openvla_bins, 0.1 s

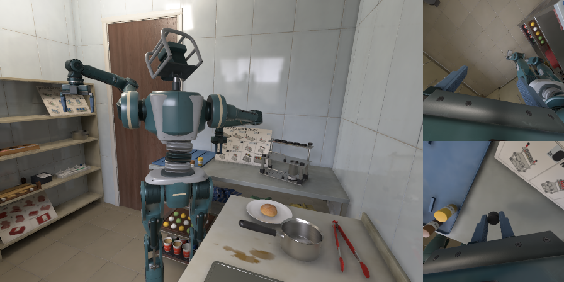R 51 84 1563, -3 98 22, 91 -6 41, 24. L -665 -157 1044, -3 98 22, 97 -2 25, 110. Base. Camera 519, 3 -98 -22

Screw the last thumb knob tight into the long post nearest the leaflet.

142 122 124 128 116 126 1 128 128 128 128 128 128 255 128 128 128
